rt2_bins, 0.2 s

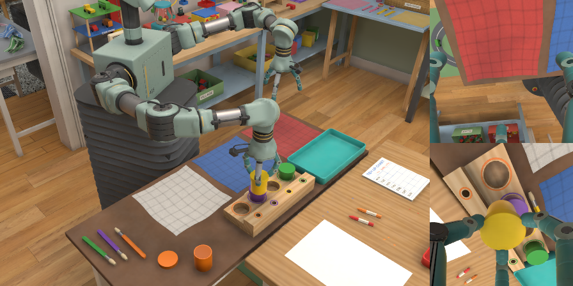R 596 -250 155, -1 3 -100, -17 99 3, 52, tips 0 -32 146, 31 18 146, -28 18 146. L 518 231 204, 0 0 -100, 0 -100 0, 142, tips 0 82 147, 71 -41 147, -71 -41 147. Base. Camera 869 -1228 1009, -32 74 -59, 92 39 -1

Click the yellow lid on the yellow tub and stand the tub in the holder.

0 134 158 128 128 128 125 189 128 128 128 128 128 128 128 128 128 128 128 128 128 128 128 0 128 128 128 128 128 128 128 128 128 128 128 128
